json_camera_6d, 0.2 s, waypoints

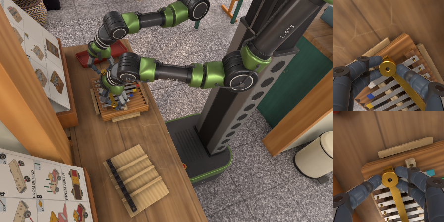R -280 -176 978, -11 58 81, 98 -9 20, 20, tips 0 -19 145, 12 19 147, -12 18 146. L -208 -30 885, -12 58 81, -94 -33 10, 20, tips 0 20 145, 12 -18 146, -12 -17 146. Base. Camera 808, 12 -58 -81
{"right": {"position": [-0.280, -0.176, 0.978], "rotation": [-0.183, -0.810, 0.558, 0.977, -0.086, 0.196], "gripper": 0.020, "thumb": [0.000, -0.019, 0.145], "index": [0.012, 0.019, 0.147], "middle": [-0.012, 0.018, 0.146]}, "left": {"position": [-0.208, -0.030, 0.885], "rotation": [-0.324, 0.747, -0.580, -0.939, -0.330, 0.099], "gripper": 0.020, "thumb": [0.000, 0.020, 0.145], "index": [0.012, -0.018, 0.146], "middle": [-0.012, -0.017, 0.146]}, "base": [0.000, 0.000, 0.000]}

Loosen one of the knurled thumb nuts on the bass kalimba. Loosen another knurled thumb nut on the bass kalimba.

{"right": {"position": [-0.280, -0.176, 0.979], "rotation": [0.270, -0.766, 0.584, 0.956, 0.285, -0.068], "gripper": 0.024, "thumb": [0.000, -0.021, 0.145], "index": [0.012, 0.021, 0.147], "middle": [-0.012, 0.021, 0.146]}, "left": {"position": [-0.208, -0.030, 0.885], "rotation": [-0.710, 0.521, -0.474, -0.695, -0.628, 0.351], "gripper": 0.024, "thumb": [0.000, 0.022, 0.145], "index": [0.012, -0.021, 0.146], "middle": [-0.012, -0.020, 0.146]}, "base": [0.000, 0.000, 0.000]}
